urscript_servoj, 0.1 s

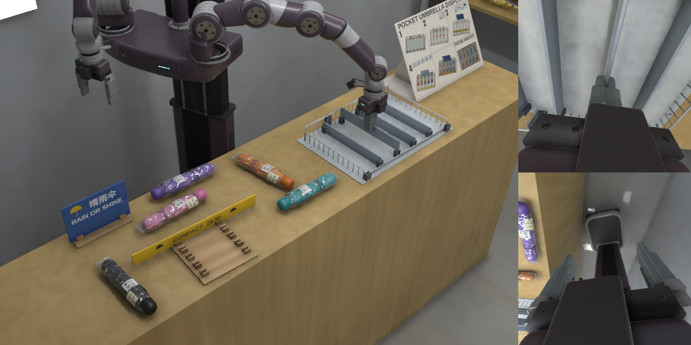R joints -27 14 20 115 0 31 27, 346 -38 1209, 0 0 -100, 0 -100 0, 94. L joints 114 72 16 46 -1 46 -46, -162 672 1010, -1 -1 -100, 93 -37 -1, 4. Torso joints 956. Base. Camera 1590 1203 2277, -68 -37 -63, -48 88 -1
servoj([-0.4762, 0.2379, 0.3485, 2.0152, 0.0007, 0.5409, 0.4755]) # right
rq_move(0) # right
servoj([1.9979, 1.2591, 0.2784, 0.8029, -0.0169, 0.8019, -0.7984]) # left
rq_move(244) # left
set_torso([0.956])
set_base([0.000, 0.000, 0.0000])

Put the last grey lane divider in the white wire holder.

servoj([1.9972, 1.2768, 0.2761, 0.7916, -0.0170, 0.7968, -0.7974]) # left
rq_move(255) # left
set_base([0.000, 0.000, -0.0001])
